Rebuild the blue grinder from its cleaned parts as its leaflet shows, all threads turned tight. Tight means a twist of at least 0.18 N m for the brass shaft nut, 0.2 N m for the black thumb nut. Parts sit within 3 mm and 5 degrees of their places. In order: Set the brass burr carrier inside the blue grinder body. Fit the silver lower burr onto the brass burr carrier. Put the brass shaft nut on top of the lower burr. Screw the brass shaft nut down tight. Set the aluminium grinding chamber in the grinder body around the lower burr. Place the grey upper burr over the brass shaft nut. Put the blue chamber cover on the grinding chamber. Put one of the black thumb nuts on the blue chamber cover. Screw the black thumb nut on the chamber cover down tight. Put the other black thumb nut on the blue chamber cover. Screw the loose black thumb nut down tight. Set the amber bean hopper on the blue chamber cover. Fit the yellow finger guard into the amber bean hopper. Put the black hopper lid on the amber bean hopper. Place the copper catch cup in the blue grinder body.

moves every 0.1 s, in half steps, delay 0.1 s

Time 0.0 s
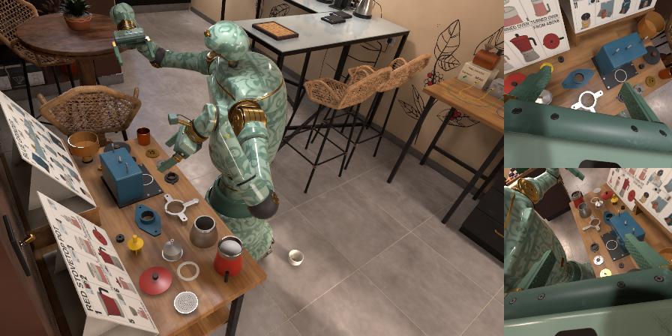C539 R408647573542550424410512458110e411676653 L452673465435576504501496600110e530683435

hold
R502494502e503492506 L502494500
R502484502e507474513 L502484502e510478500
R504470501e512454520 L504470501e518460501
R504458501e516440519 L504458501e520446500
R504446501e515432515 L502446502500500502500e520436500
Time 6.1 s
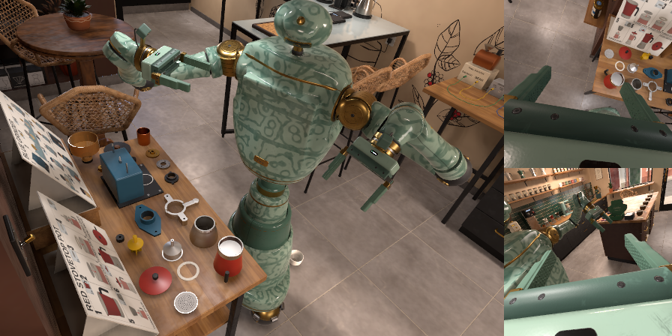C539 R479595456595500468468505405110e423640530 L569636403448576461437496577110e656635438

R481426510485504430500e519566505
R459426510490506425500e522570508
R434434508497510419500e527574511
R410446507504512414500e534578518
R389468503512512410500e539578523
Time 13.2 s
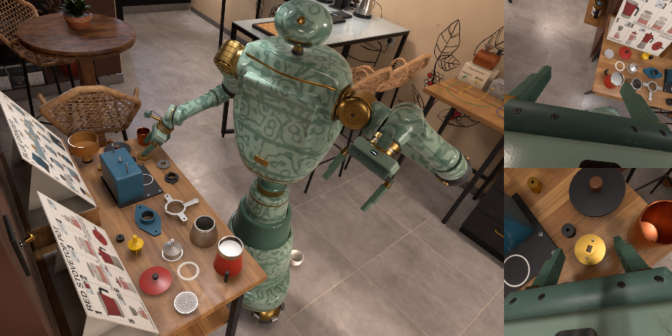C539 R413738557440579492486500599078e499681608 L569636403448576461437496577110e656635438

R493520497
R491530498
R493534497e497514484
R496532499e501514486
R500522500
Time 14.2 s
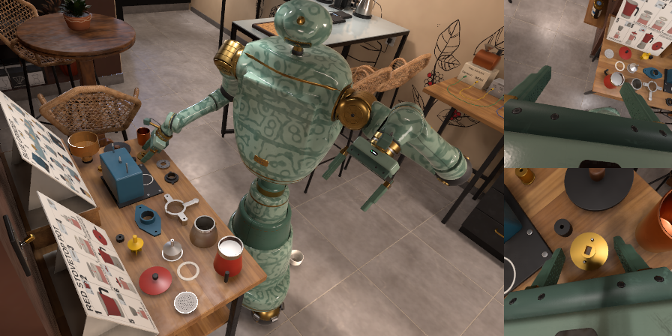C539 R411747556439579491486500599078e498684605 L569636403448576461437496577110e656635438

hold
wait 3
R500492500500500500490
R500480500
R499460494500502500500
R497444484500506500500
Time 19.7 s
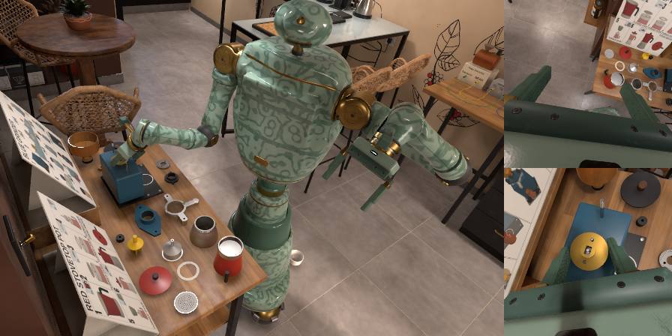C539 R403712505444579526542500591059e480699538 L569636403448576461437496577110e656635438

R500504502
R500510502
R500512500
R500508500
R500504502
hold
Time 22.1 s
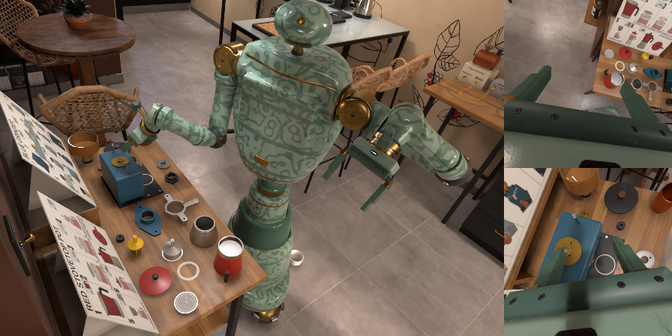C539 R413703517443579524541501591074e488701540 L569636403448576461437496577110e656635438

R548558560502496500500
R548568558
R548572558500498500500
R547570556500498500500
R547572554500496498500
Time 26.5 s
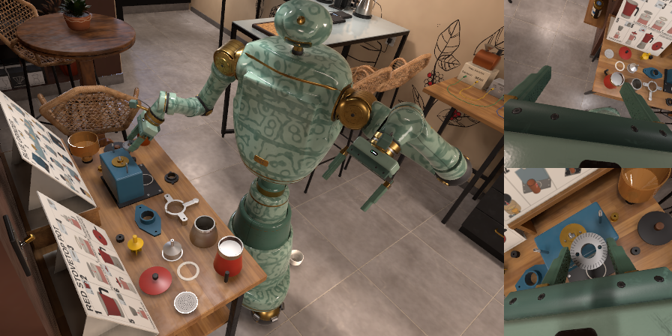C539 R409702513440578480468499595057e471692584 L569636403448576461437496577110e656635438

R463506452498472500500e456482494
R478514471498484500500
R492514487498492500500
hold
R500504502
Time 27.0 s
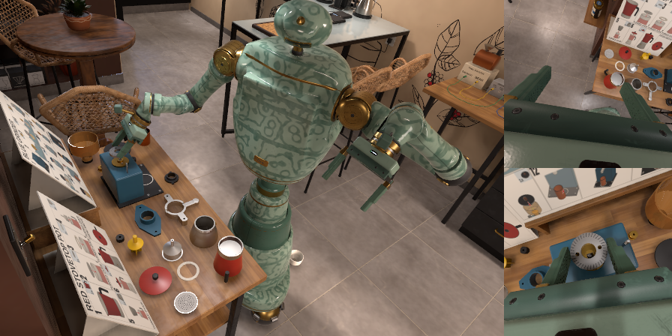C539 R402703504445578469451500587057e460689582 L569636403448576461437496577110e656635438

hold
hold
R502504500
R504508499
R506514501
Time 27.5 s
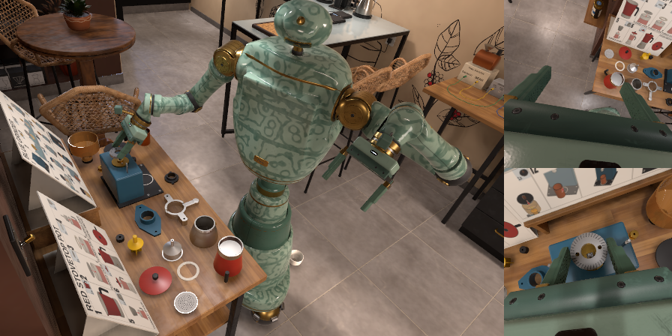C539 R402704504445578469451500587057e460688582 L569636403448576461437496577110e656635438

R506520501
R504522501
R502518502
R502510500
R500502500
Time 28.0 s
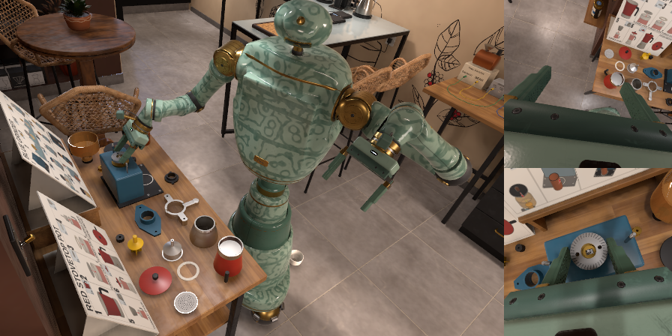C539 R403709504445578469451500587057e462689584 L569636403448576461437496577110e656635438

hold
hold
R500500500
R500504500
R500510502
R500512502
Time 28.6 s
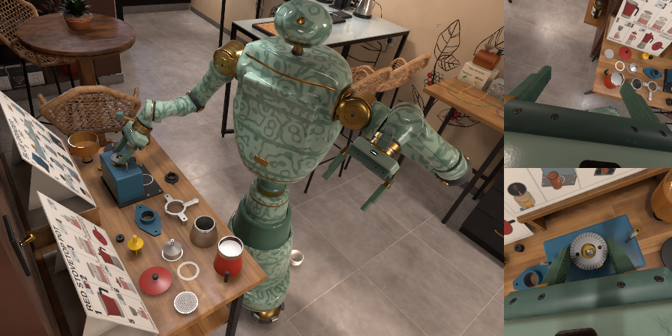C539 R403710504445578469451500587057e462689584 L569636403448576461437496577110e656635438

R500510502
R500508500500502500500
hold
hold
hold
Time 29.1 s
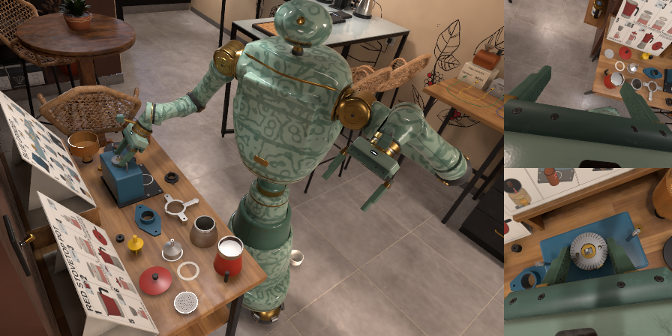C539 R403713504445578470452500588057e463689584 L569636403448576461437496577110e656635438

R500500502500500500515
hold
hold
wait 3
Re491492506
Re469472520
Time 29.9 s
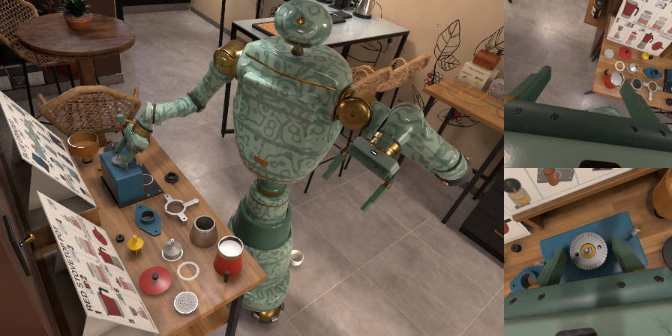C539 R403713504445578470452500588072e463689584 L569636403448576461437496577110e656635438

Re451454530
Re445446531
Re446444526
Re445440520
R502500502e460452514
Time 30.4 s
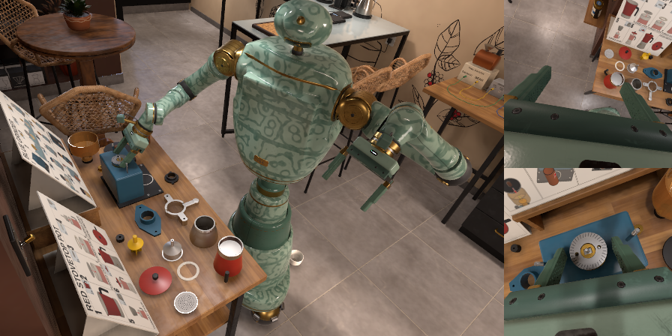C539 R403713504444577470452500588072e452678591 L569636403448576461437496577110e656635438

hold
hold
R500498500
R500490500
R498482500
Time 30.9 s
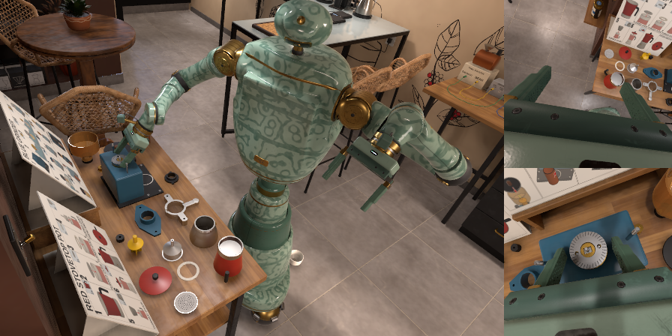C539 R403713504445578470452500588072e447672592 L569636403448576461437496577110e656635438

R497468505502504498500
R492456510503510495500
R481444520504522489500
R473442531507534484500
R465446543508544478500
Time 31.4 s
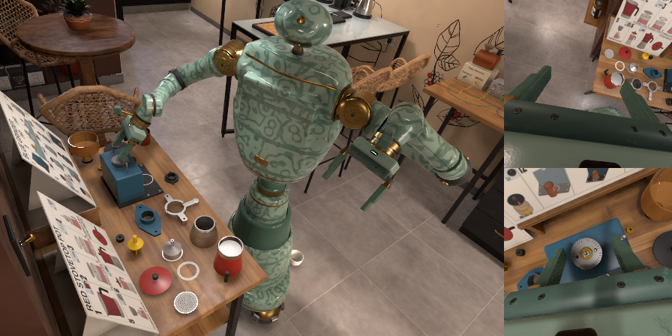C539 R401703507446580475459500591072e443669591 L569636403448576461437496577110e656635438

R459454550507552474520e460470473
R453468556505556473500e463464478
R454484557503556473500e469460487
R455506555501556471500e478468492
R462528550497556472500e486484490
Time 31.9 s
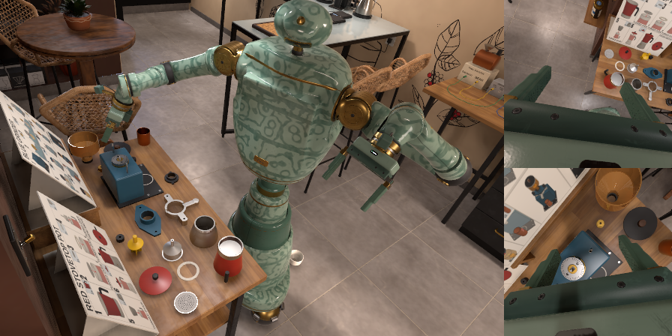C539 R390694519460592501503501600092e434660586 L569636403448576461437496577110e656635438

R469552542495556472500e495504487
R474572535491556475500e505522483
R479584528488554478500e512536479
R482590524486552478500
R483588519486544482500
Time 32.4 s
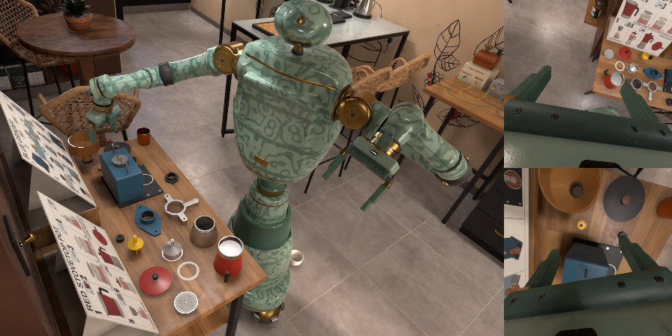C539 R382709530488599508552500586092e433663582 L569636403448576461437496577110e656635438

R486580515490536488500
R492562510493522495500
R495542505496512499500
R498520502
R500506500
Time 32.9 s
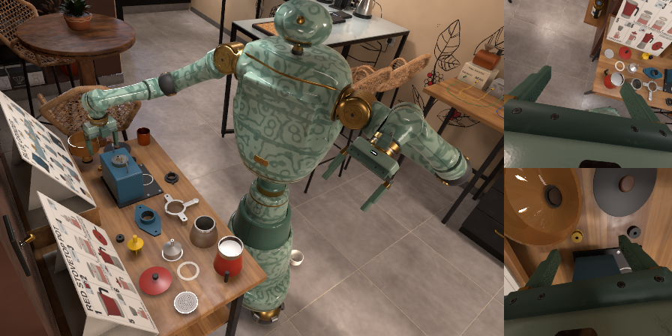C539 R379727533501600501573499568092e436670577 L569636403448576461437496577110e656635438

hold
hold
R504508497
R505518493
R506532491
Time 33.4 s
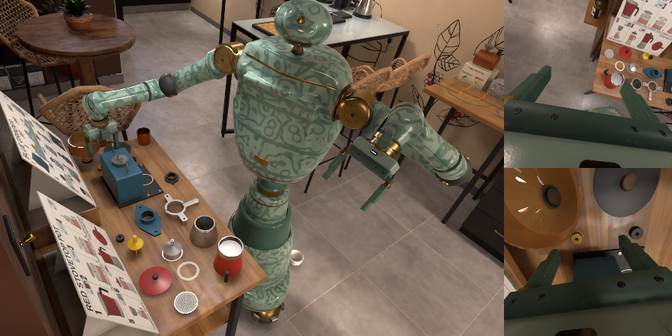C539 R380730533501600500574499568092e437670577 L569636403448576461437496577110e656635438

R505542493498500502500
R505550495
R502550500
R500548500
R500542500
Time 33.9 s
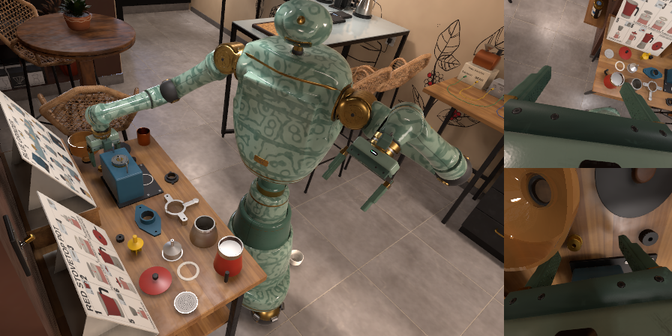C539 R381742531500600500574500568092e439675573 L569636403448576461437496577110e656635438

R500530500
R500520502
hold
hold
R500500500
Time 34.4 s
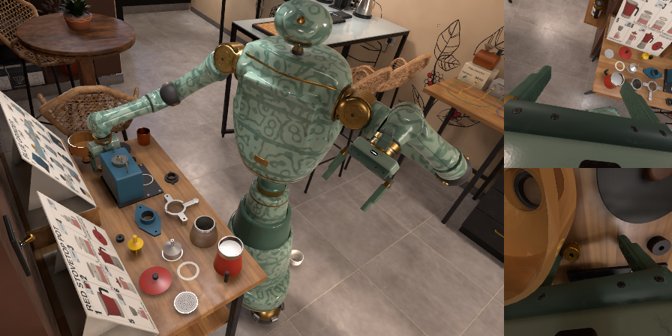C539 R381748531500600500574500568092e440677571 L569636403448576461437496577110e656635438

R500500500500500500460
R500500500500500500460
R500498500500500500460
R500498500500500500465
hold
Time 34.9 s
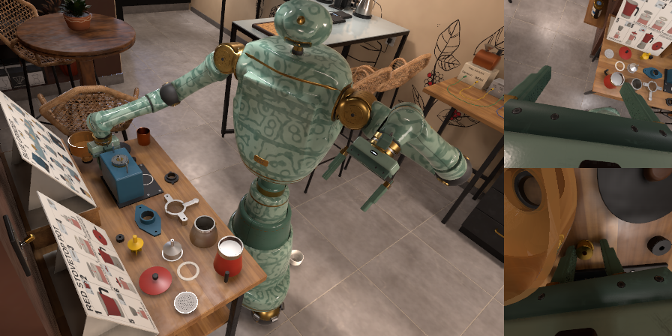C539 R381748531500600500574500568025e440677570 L569636403448576461437496577110e656635438

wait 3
R498492502500500500490
R497482505
R493466503500494500500
R488452500500486500500e491490504
R484440489500470500500
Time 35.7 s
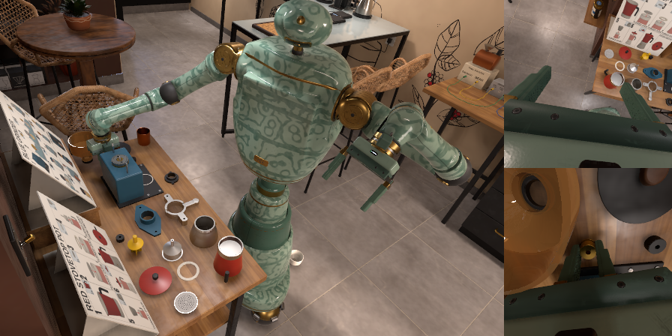C539 R380744532500600500572500569024e439675572 L569636403448576461437496577110e656635438

R479430477500452500500
R476422468502438500500
R475418462502428498500
R476418460500426498500
R482422459500424498500
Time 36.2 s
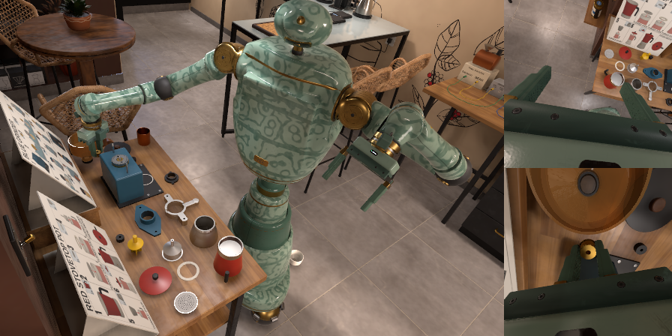C539 R374726525500600500534500594024e433669568 L569636403448576461437496577110e656635438

R496428456500424500500
R512434453500424500500
R528442454500426498500
R541450456500424498500
R552462462500424498500e502504498
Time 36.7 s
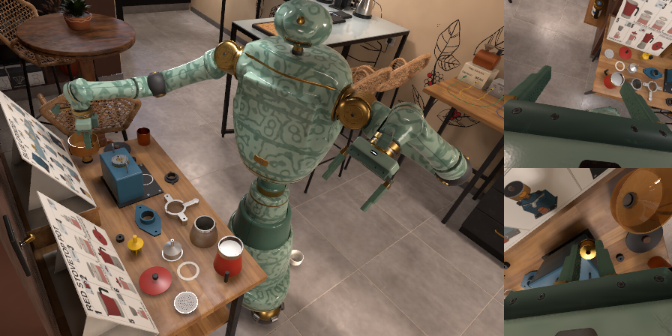C539 R375707513500600500465500594024e428663562 L569636403448576461437496577110e656635438

R559472469500424498500
R567486477500426498500
R573494486502426498500
R576502492501426496500
R572506493499430496500e514518518
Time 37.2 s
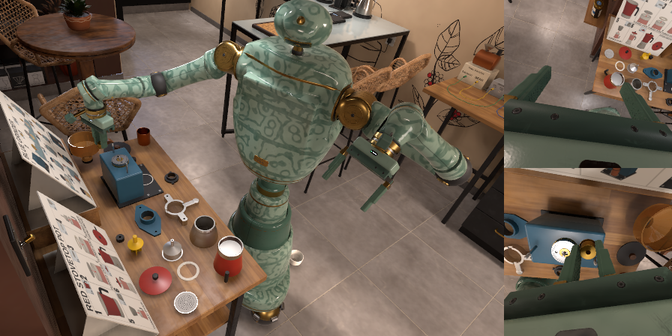C539 R390700506499600500413499549024e429664565 L569636403448576461437496577110e656635438

R558510493500444498500e516522509
R544516496500460498500
R524518498502478498500
R510516500500490498500
hold
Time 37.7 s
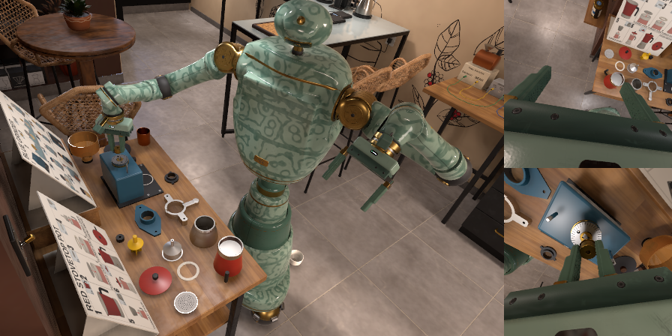C539 R403703504500600500400500505024e433669568 L569636403448576461437496577110e656635438

R502502500500500500500
hold
hold
R502502500
R502508498
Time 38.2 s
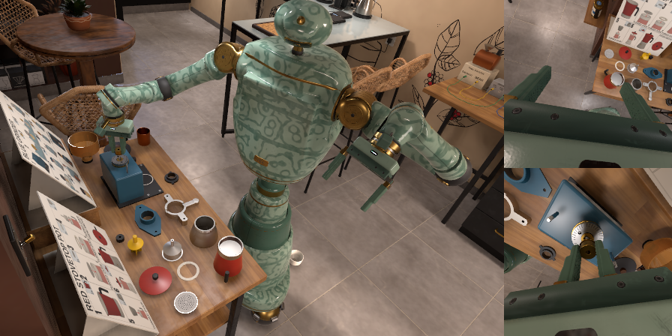C539 R404704504500600500400500504024e433670568 L569636403448576461437496577110e656635438

R502514498
R502516498
R502514498
R500510500
R500506500
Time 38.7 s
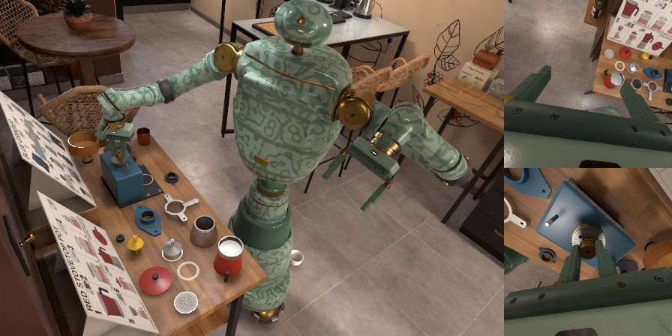C539 R404708503500600500400500504024e435672566 L569636403448576461437496577110e656635438

hold
hold
hold
R500502502
R500506502
R500508500
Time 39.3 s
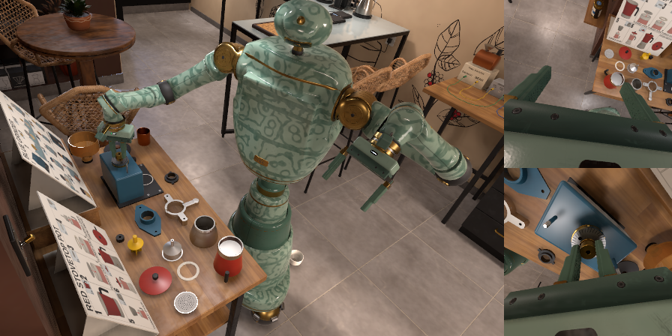C539 R404709504500600500400500504024e435673566 L569636403448576461437496577110e656635438

R500506500
R500504500
hold
hold
R500502500500546500500e498498502
R498502500500592500500
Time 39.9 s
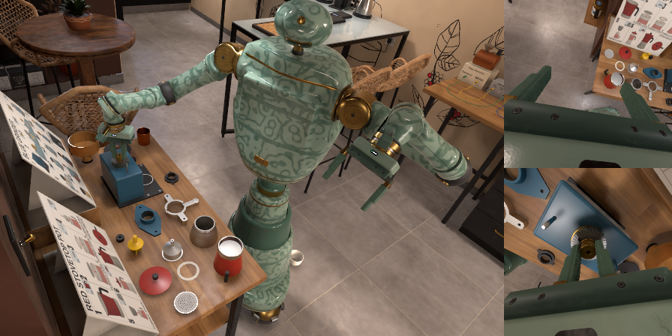C539 R404710504500600500400500504024e436674566 L569636403448576461437496577110e656635438

R498502500500612500500e490486510
R498502502500614500500
R498502502500614500500e492486510
R498502502500614500500
R498502502500614500500
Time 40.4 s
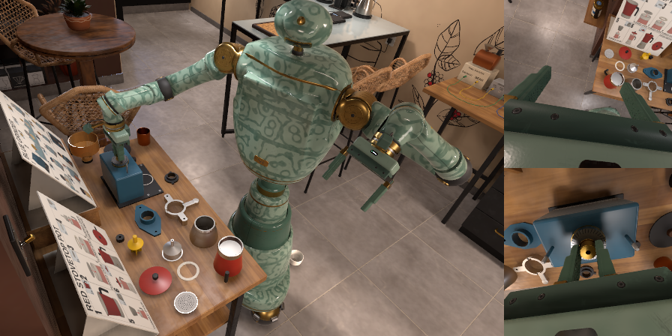C539 R404710504501600499445501583024e434670569 L569636403448576461437496577110e656635438

R498502502500614500500e492486510
R500502502500614500500
R501502504500612498500
R501502504500612498500e495488507
R501502504502614500500
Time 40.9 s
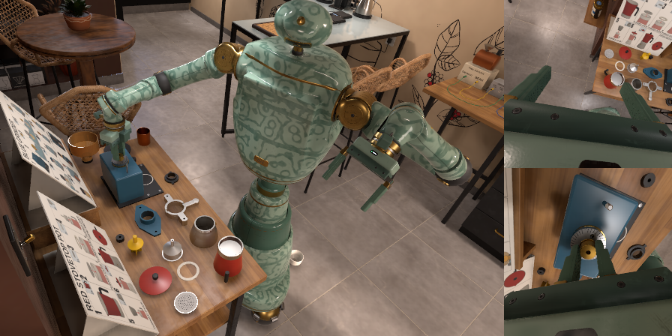C539 R404710504501600498545501589024e431665572 L569636403448576461437496577110e656635438

R500502502502614500500
R500502502500612498500e495488507
R502502502500612498500
R502502502502614498500
R502502502502614498500e494490503
